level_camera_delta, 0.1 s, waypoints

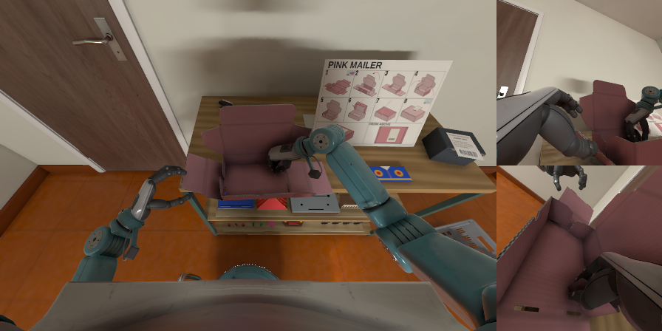R 103 522 335, 0 100 2, -92 0 39, 0, tips 16 38 124, 20 51 124, 2 48 124. L -186 439 227, 84 32 44, 8 72 -69, 59, tips 15 -10 124, 21 -84 125, 4 -84 125. Base. Head 0 56. Camera 1300, 0 83 56, 100 0 0

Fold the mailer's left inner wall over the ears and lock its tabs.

R499508499499500500500t503530485i500482491m503493496 L505470500512509530499t500500500i501499500m500499500 B500501500 E500500
